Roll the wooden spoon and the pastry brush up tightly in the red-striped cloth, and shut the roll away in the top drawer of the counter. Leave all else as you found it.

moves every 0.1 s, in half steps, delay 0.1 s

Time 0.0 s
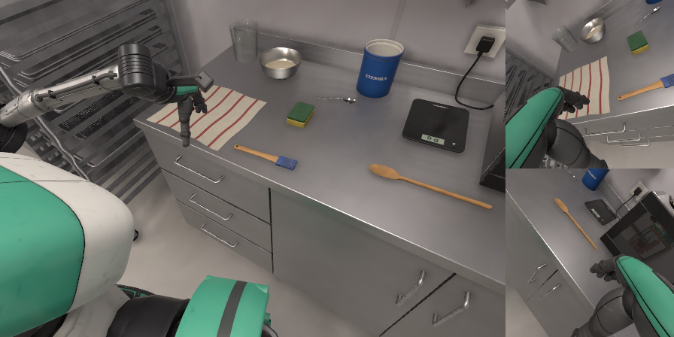C548 R608615279500600501518499598096t515488623i521606624m504606625r487607622l472604602e541593211 L457606381500600499481499402096t515512623i521394624m504394625r487393622l472396602e369579353

hold
Rm500498500
Ri498500500m500481499r500489501l500498501
Ri496500500m500456485r500458494l502476507
Ri495500500m502446462r502437467l506446496
Rm502461457r503451448l507440468
Ri498500500m502484470l505463455
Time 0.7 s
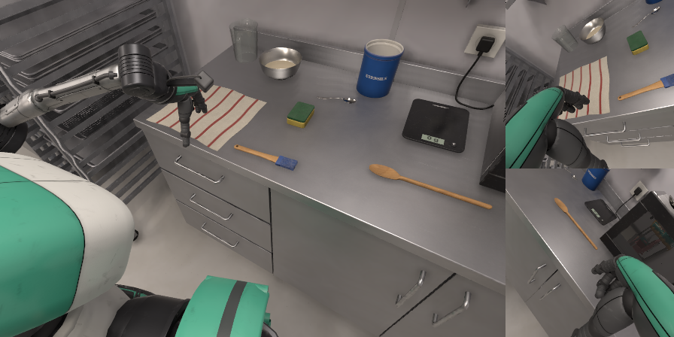C548 R608615279500600501518499598075t515488623i517605624m505552598r489549601l476561605e541593211 L457606381500600499481499402096t515512623i521394624m504394625r487393622l472396602e369579353

Rl501490466
Rm500499494l500500486
Rm500500496r500500498l500502495
Rm500500497r500501496l500501497 Lm500502500
Li498500500m500519499r500511501l500502501
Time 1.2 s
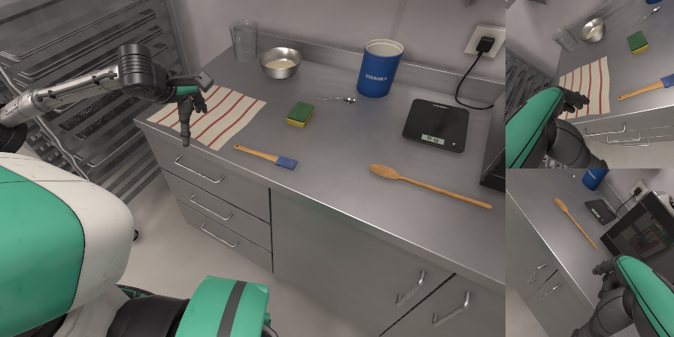C548 R608615279500600501518499598072t515488623i515606624m506544575r490540569l479539561e541593211 L457606381500600499481499402096t515512623i521394624m504394625r487393622l472396602e369579353

Rr500500498 Li496500500m500544485r500542494l502524507
Rr500500499 Li495500500m501554462r502563467l506554496
Lm502539457r503549448l507560468
Li498500500m502516470l505537455
Lm501504488l501510466
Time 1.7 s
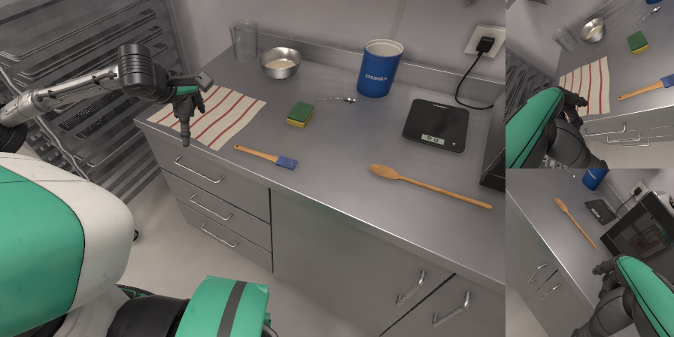C548 R608615279500600501518499598072t515488623i515606624m506544574r490540566l478539560e541593211 L457606381500600499481499402072t515512623i516396624m505455584r490460579l478459585e369579353

Lm500501494l500500486
Li500501500m500500496r500500495l500499494
R496504527500502500500t500506502i500495502 L513506507500502500500t500494502i500506502m500500497
R492510567500508500500t500511502i500489502 L531518518500506500500t500489501i500511501
R489514593500510500500t500511501i500489501 L544528525500510500500t500489501i500515498
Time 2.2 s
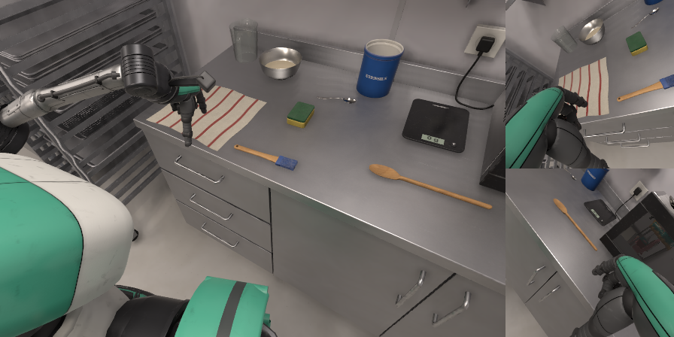C548 R607616283500600501520499598067t515491624i515602625m506544574r490540566l478539560e541593211 L459607382500600500480500402067t515509624i515398625m506456575r490460566l479461560e370579353

R488514596500510500500t500510499i500488496 L550532528500510500500t500490499i500511495
R486514597500510500500t500508495i500490491 L550528528500510500500t500491495i500510488
R486514597501510497500t500510490i500488484 L549526525502510499500t500489489i501511485
R486514597501510497500t501512483i501489486 L548528523502510499500t500488484i501511488
R487512594502510499500t501510487i501490492 L546528524502510499500t501491487i501509494
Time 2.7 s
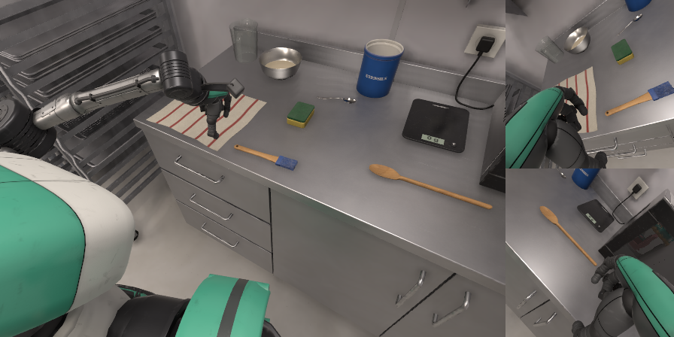C548 R604620310500600500529500596037t516509618i516580612m506544574r490540566l478539560e548590220 L472615389499600499471499404035t516490617i516422610m506456574r490460566l479461560e381583355

R487514594500510500500t500511492i501490498 L547526526501510497500t501490493i500502499
R486514597500510500500t500510498i500495500 L547526526501508497500t500497497i500503500
R486514597502510499500t500501499i500499499 L547528526502508499500t500496499e540508495
R487514594501510497500t500506498i501494497m500500498r500500498l501500498 L547530526500510500500t500499499i501503499m500500499
R487514594501510497500t500498500i500498500m500499500r499500500l501500500 L545528522500510500500t500493498i501508497m500500497r500499498l500499498
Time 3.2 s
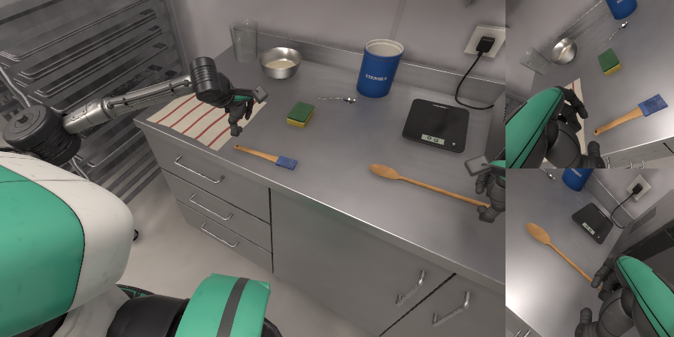C548 R600624336499600500538500593020t516522607i517570607m506544574r490540566l478539560e557590236 L485622396500600500463499407022t516479606i517428608m506456574r490460566l479461560e392586355

R486514597502510499500t500501500m500500501r500500501 L540530520502510499500t500499500i500501500m500501500r500499500l501500500
R486514597500510500500t500503500i500497500m500500501r500500501l500500501 L534530519502508499500i499497501m500500501
R486514592499510498500t501512497i502489496m500500497r500500497l500500498 L528534515501506497500r500500501l500500501
R489520584501510497500t500501500i500499500m500500499r500500499l500500499 L522536513501504497500
R492526572501510497500t500497501i499505502m500500501r500500501l500500501 L517540511502502499500
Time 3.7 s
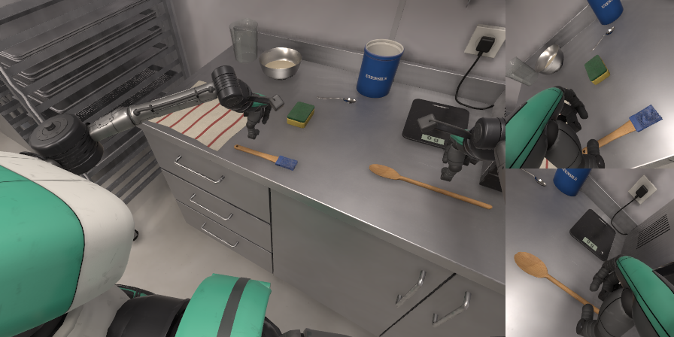C548 R596628362499600500546501589007t517530605i518561605m506543572r490540565l479539559e562595258 L495631401500600499456499410020t516478606i517428607m506456574r490460566l479461560e402590353

R493538553499508498500i499507502l500500501 L513542504
R496550536r500500501 L505546502
R498562519502500499500 L500548500
R499572507 L499546498e496516502
R499554498 L500532500
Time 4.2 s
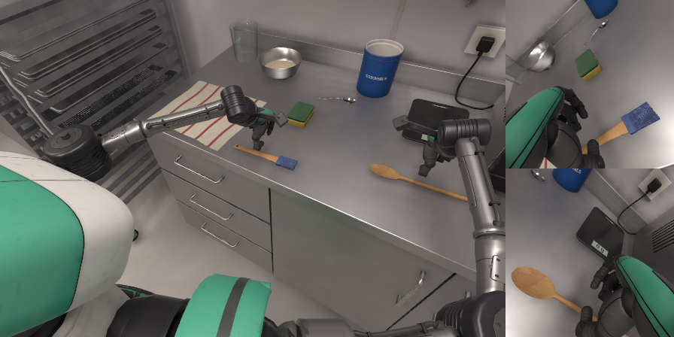C548 R595642373500600500550500587016t517525607i517568608m506543574r490540566l478539560e562600270 L497644402500600500455500411020t516478606i517428607m506456574r490460566l479461560e405597352

R501524497 L500514500
hold
hold
hold
hold
R504526503 L504526500500502500500
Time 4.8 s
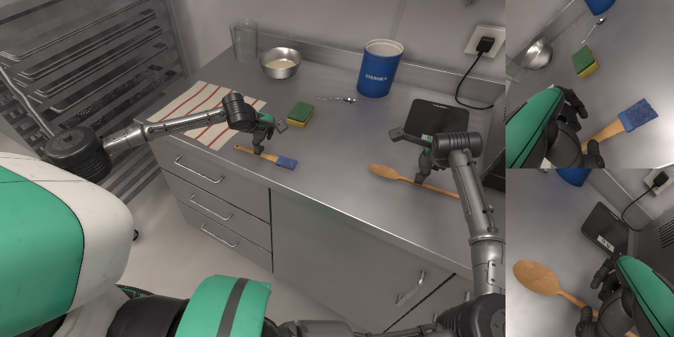C548 R595647373500600500550500587016t517525607i517568608m506543574r490540566l478539560e562602270 L497647402500600500455500411020t516478606i517428607m506456574r490460566l479461560e405598352

R509552504e498504505 L509550500500504500500
R508558503 L508556498500504500500
R505544502 L506546499
R500534500 L500534500
R500522500 L499524498
